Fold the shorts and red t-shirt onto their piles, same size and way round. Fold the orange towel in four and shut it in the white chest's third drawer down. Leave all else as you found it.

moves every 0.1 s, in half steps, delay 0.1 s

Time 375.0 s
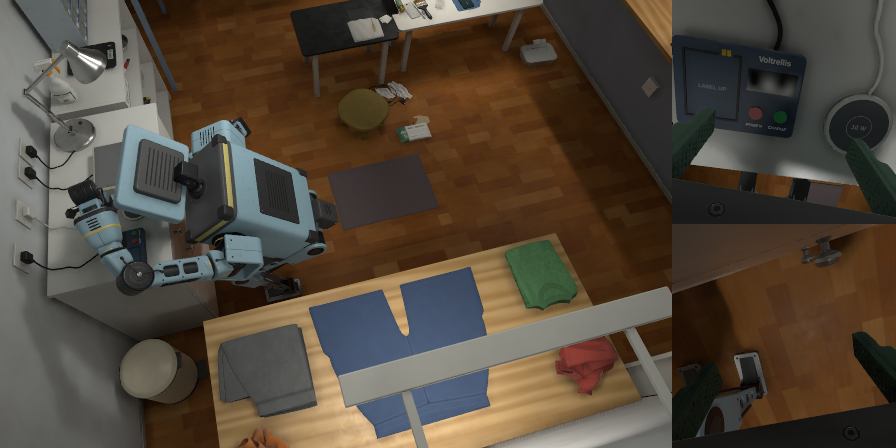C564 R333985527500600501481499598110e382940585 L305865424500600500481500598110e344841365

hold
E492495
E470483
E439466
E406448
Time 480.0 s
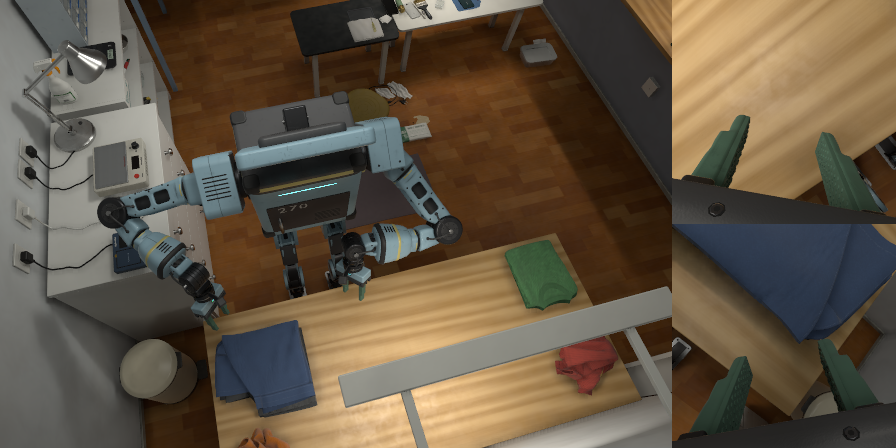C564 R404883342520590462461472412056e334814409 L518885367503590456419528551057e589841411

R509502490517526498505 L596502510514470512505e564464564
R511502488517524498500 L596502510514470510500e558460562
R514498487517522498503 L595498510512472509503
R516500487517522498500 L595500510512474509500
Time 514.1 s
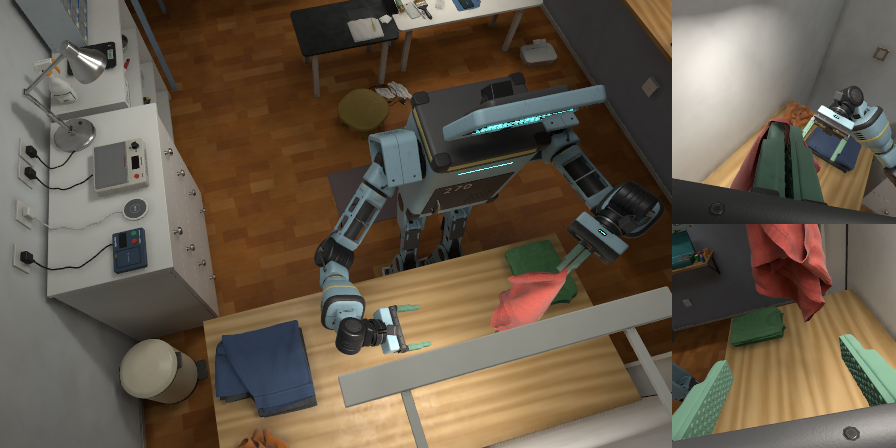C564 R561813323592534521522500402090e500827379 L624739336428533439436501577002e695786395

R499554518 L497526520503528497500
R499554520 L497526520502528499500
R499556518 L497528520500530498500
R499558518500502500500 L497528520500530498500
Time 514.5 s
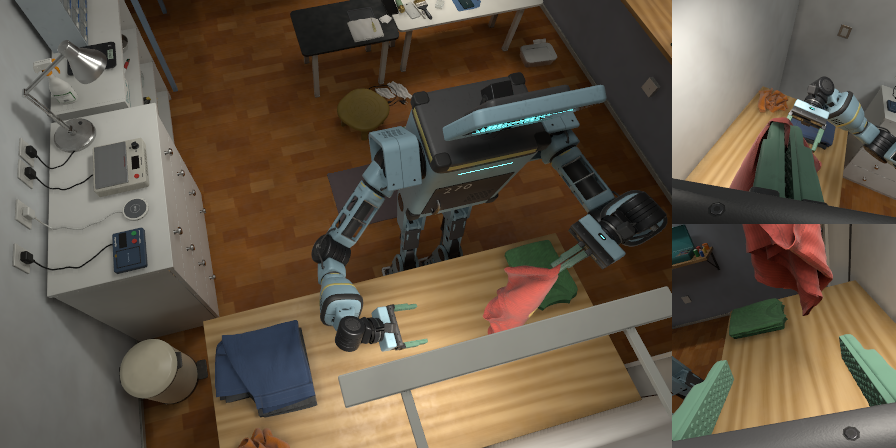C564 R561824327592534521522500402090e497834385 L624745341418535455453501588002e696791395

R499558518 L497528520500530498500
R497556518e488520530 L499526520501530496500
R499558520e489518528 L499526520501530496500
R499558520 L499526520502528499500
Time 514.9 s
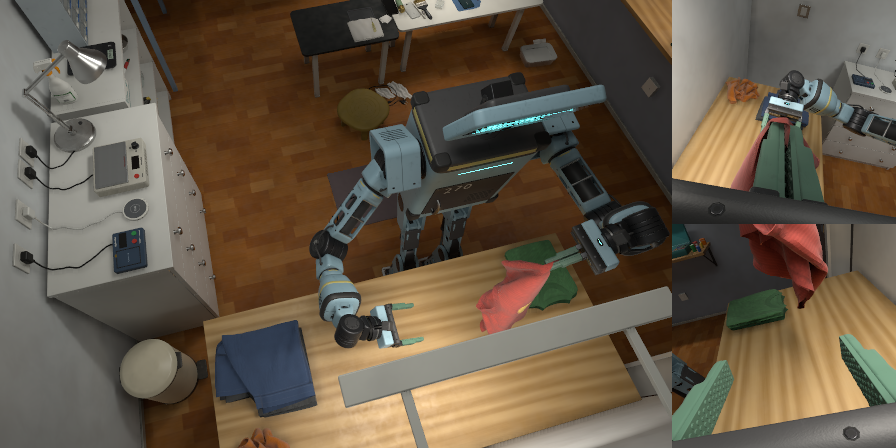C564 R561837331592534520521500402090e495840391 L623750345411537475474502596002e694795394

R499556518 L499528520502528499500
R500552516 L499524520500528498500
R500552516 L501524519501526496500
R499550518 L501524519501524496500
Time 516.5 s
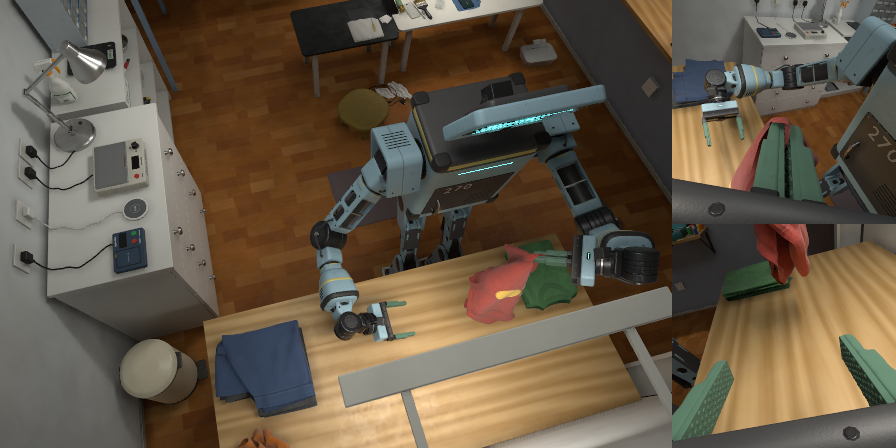C564 R560868342592534520521500402090e494851406 L624765356412541525527500596002e688799392

hold
hold
hold
hold
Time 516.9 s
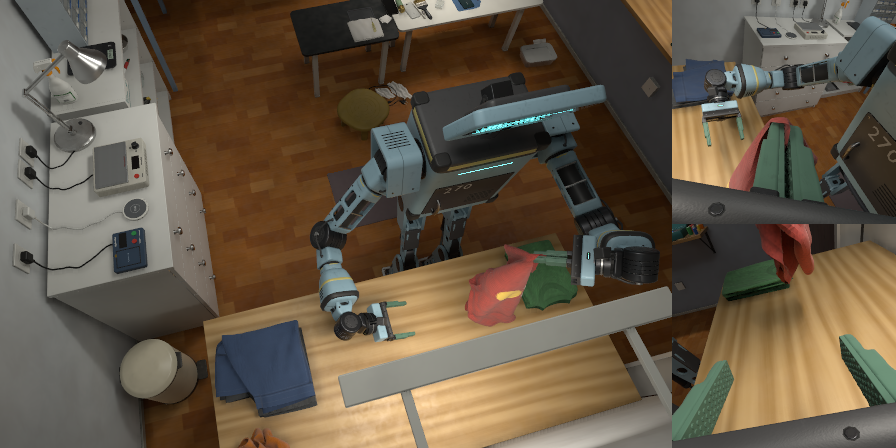C564 R560868342592534520522500402090e494851406 L624765356412541525527500596002e688799392

hold
hold
hold
hold
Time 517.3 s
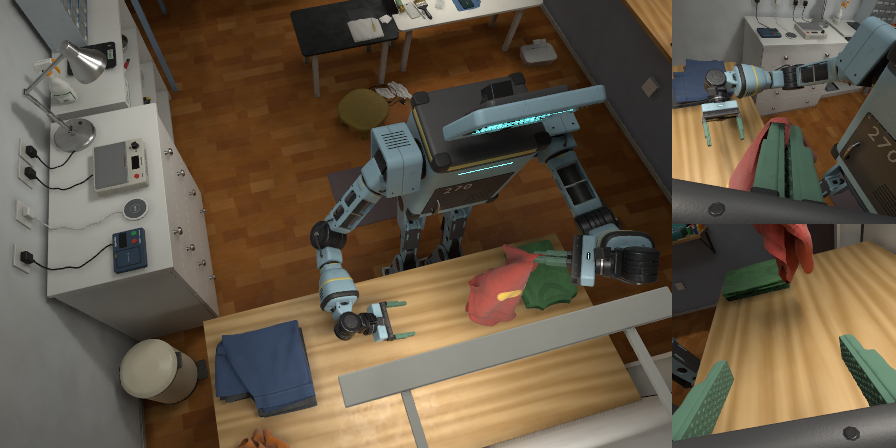C564 R560868342592534520522500402090e494851406 L624765356412541525527500596002e688799392

hold
hold
hold
hold
R516506496500500500494
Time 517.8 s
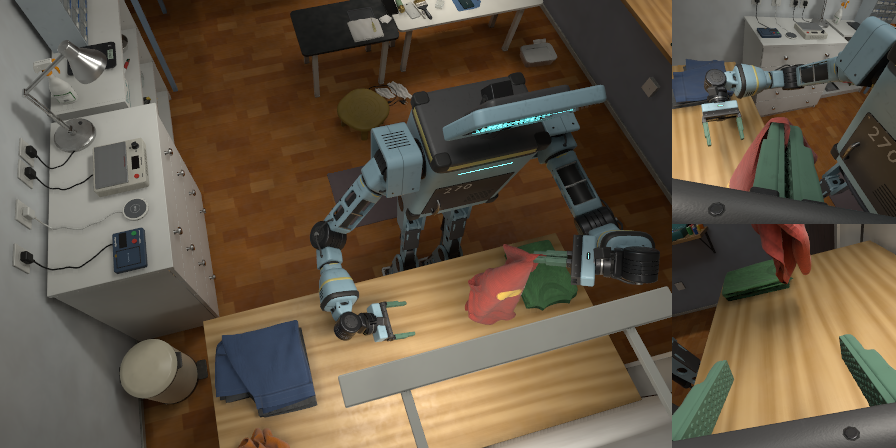C564 R560868342592534520522500402090e494851406 L624765356412541525527500596002e688799392

R531510493500502500485
R542512490500504502500 L500500500
R546514489500504502490
R553518487
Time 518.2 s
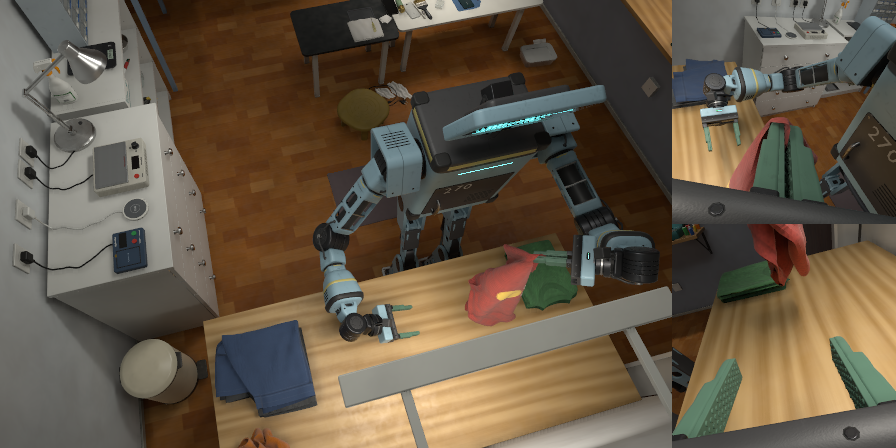C564 R566869341592535519520500402075e497853405 L624765356412541525527500596002e688799392

R555520485500504502490
R557518486
R557518488501504502491
R553518487501504502500
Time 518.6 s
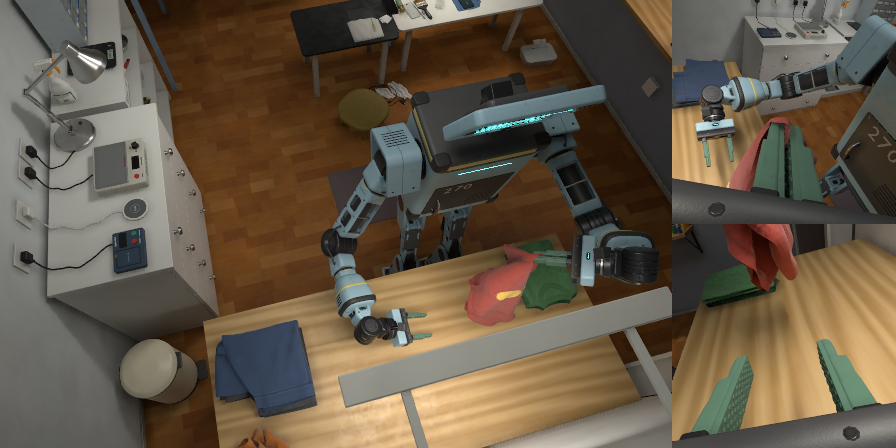C564 R578873338592536517518499402055e504856402 L624765356412541525527500596002e688799392

R551516488500504502494
R542514490500504502500e519502489
R533512492
R518506494
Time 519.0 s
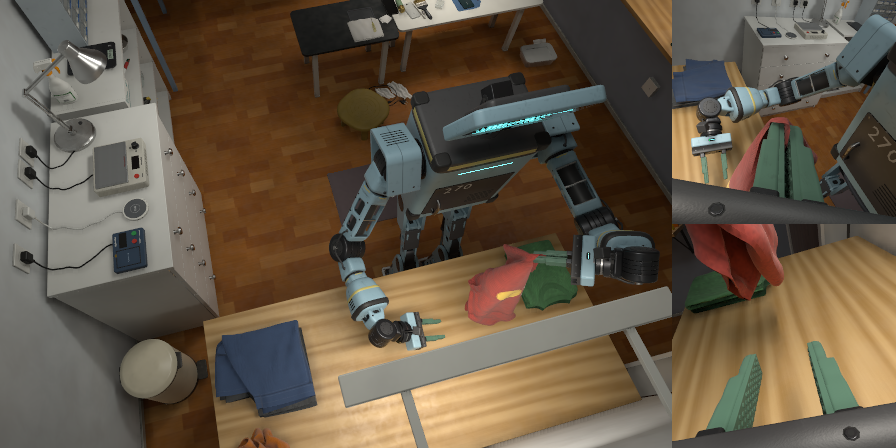C564 R588877335592537515516500401040e510857399 L624765356412541525527500596002e688799392

R507502498
hold
hold
hold
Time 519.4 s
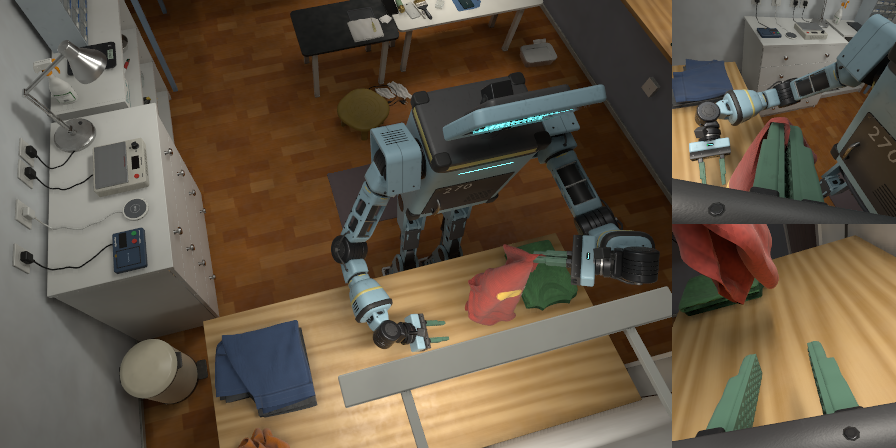C564 R591878334592537514515500401040e512857398 L624765356412541525527500596002e688799393

hold
R504492507500500494500 L499488504
R509482513502502486500 L498476510500500502500
R512474518503502480500 L497468514
R514470518502502476500 L497464514501500502500
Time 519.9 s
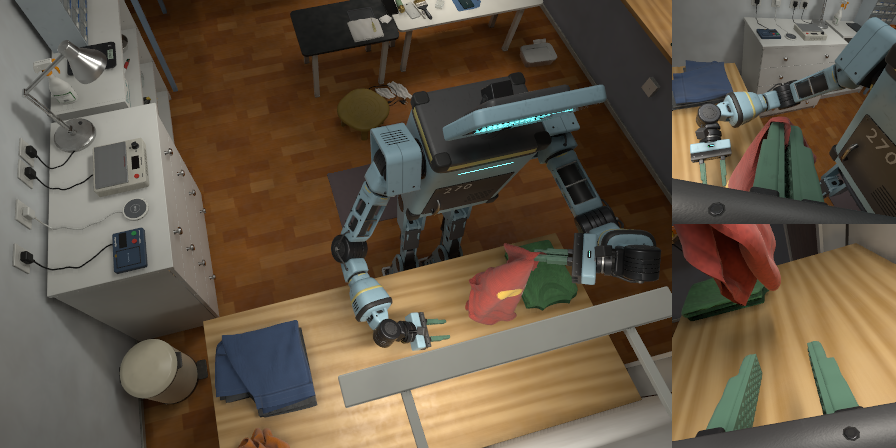C564 R592876336594533514515500401040e512858400 L624763357412541525527500596002e688798392

R515466520503502472500 L496458515501500502500
R517466523503502472503 L496456515
R516462525504502470500 L496452517501500502500
R518460525504502468500 L495450519501500504500
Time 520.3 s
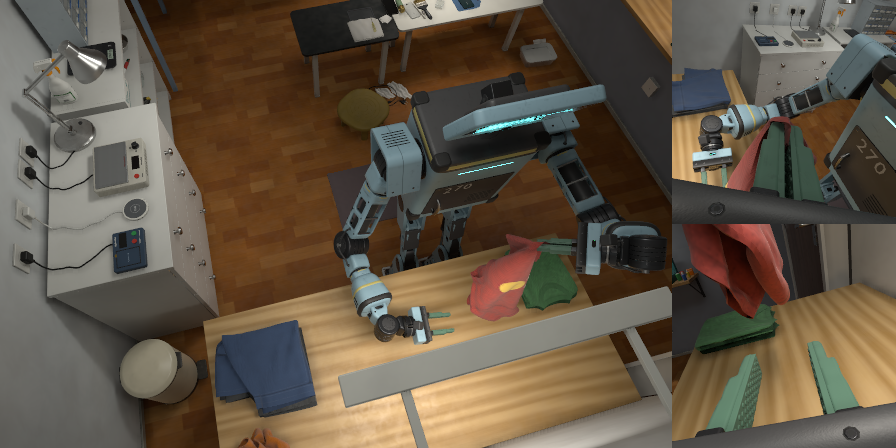C564 R595869340598514513513499401043e514863405 L623754360411539525527500596002e687793392

R518458525503502466500 L493450519
R516458525503502466500 L493448519501500504500
R516458525505502466500 L496448517
R516458525504502468500 L496450517
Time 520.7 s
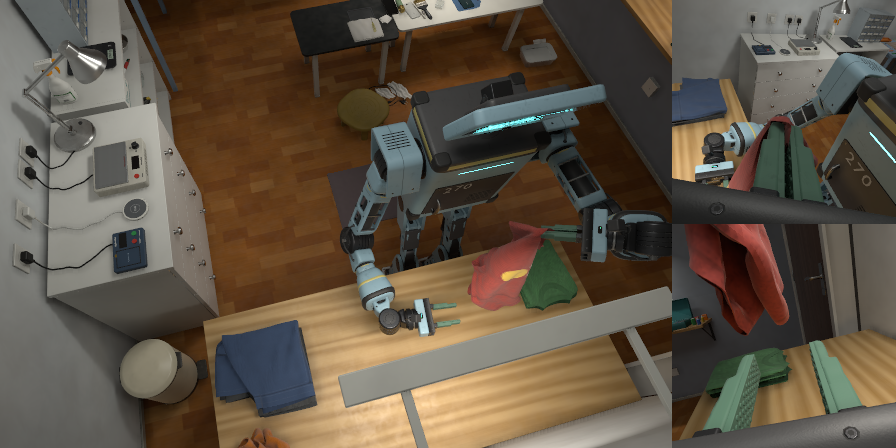C564 R599860345599490511511499401043e520868412 L621743364411537525527500596002e686786392

R514462524504502470500 L496452517500500502500
R512462524504502470500 L496454517501500504500
R511466521503502472500 L496458515
R510468519503502474500 L497460514
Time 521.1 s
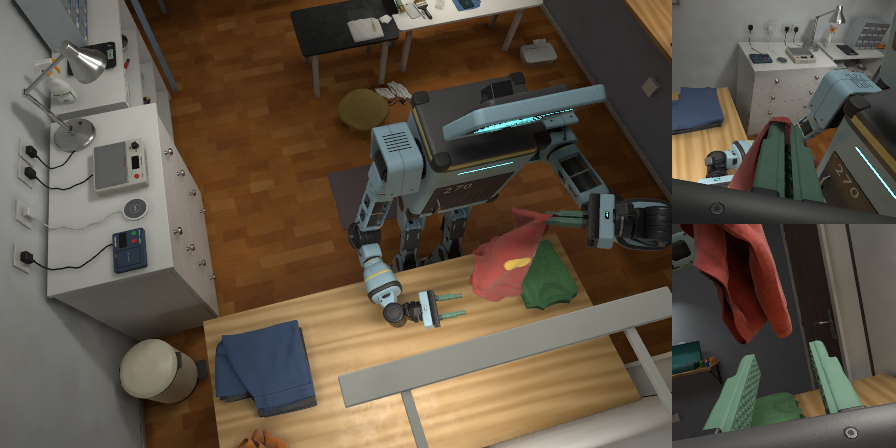C564 R602852351594467509509499400043e527872419 L621733368410535525526500596002e684779393

R508474517502500478500 L497466512500500502500
R507480512501500482500 L497474512
R504488507 L499486506
R503496503501500496500
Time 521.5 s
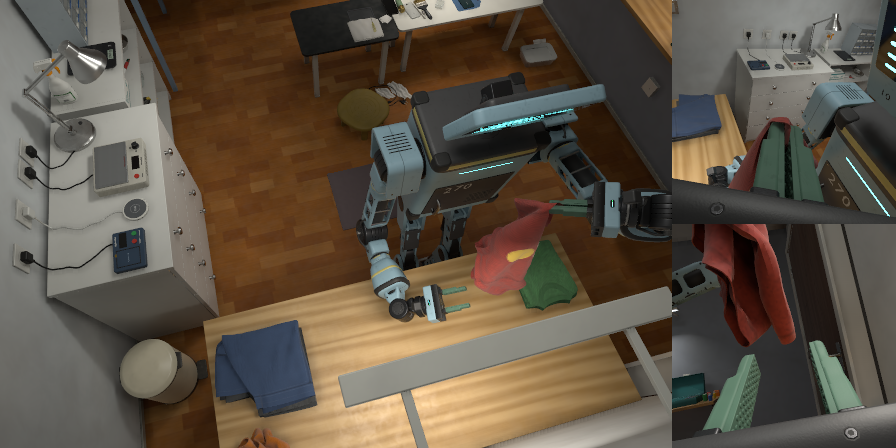C564 R604846354587452507508499400043e533874423 L620726371409534525526500596002e683773394

R500500500
hold
hold
hold
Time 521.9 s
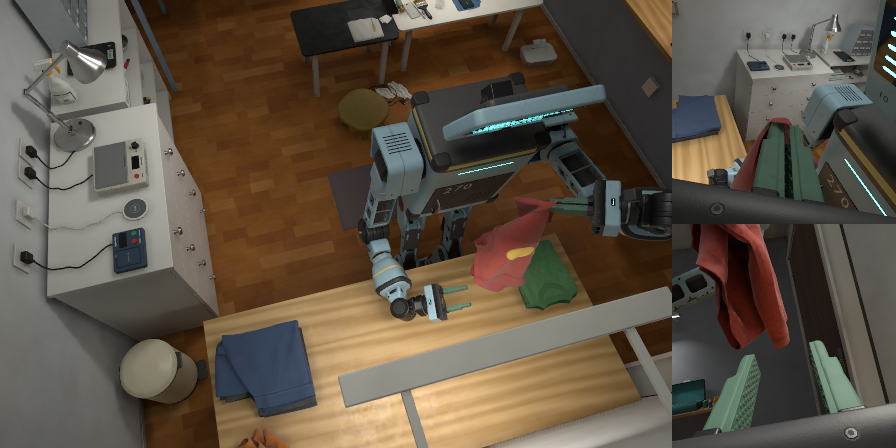C564 R604845354586450507508500400043e534874424 L620725371409534525526500596002e683773394

hold
hold
L500498500
hold
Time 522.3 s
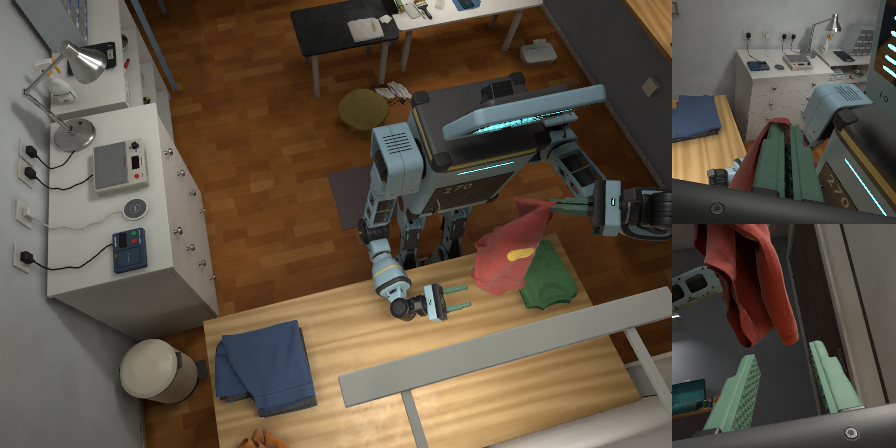C564 R604845354586450507508500400043e534874424 L620725371409534525526500596002e683773394

hold
hold
hold
hold
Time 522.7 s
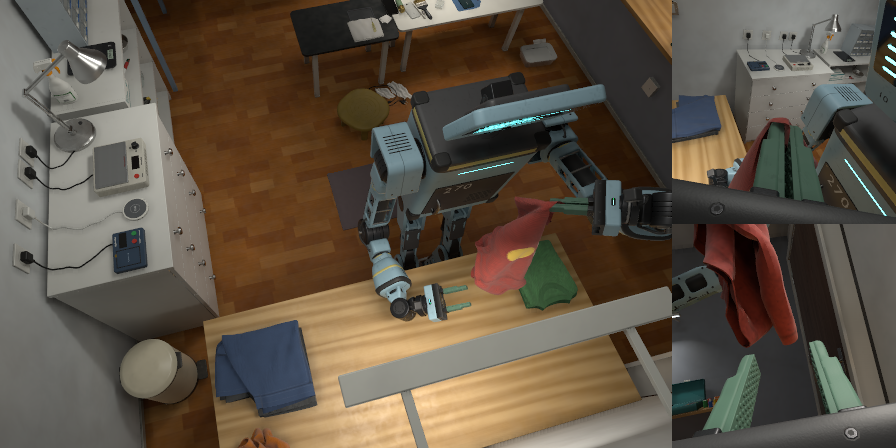C564 R604845354586450507508500400043e534874424 L620725371409534525526500596002e683773394

hold
hold
hold
R508494500
R518488501
